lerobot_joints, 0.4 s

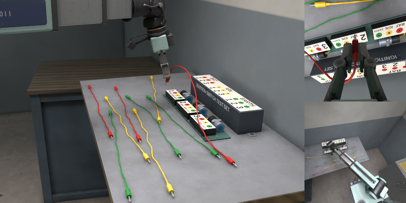R joints -27 88 133 80 -8 -78 42, 699 296 146, 22 -5 -97, 24 97 1, 11. Torso joints 703. Base. Camera 343 -805 478, 25 90 -35, 96 -27 0
{"j1.pos": -27.1, "j2.pos": 87.8, "j3.pos": 133.5, "j4.pos": 79.6, "j5.pos": -8.5, "j6.pos": -77.7, "j7.pos": 42.4, "grip.pos": 11, "t1.pos": 703.5, "forward.pos": 0.0, "left.pos": 0.0, "turn_left.pos": 0.0}

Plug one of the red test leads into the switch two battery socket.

{"j1.pos": -25.8, "j2.pos": 80.4, "j3.pos": 120.4, "j4.pos": 67.5, "j5.pos": -18.0, "j6.pos": -50.9, "j7.pos": 34.1, "grip.pos": 1, "t1.pos": 703.5, "forward.pos": 0.0, "left.pos": 0.0, "turn_left.pos": 0.0}
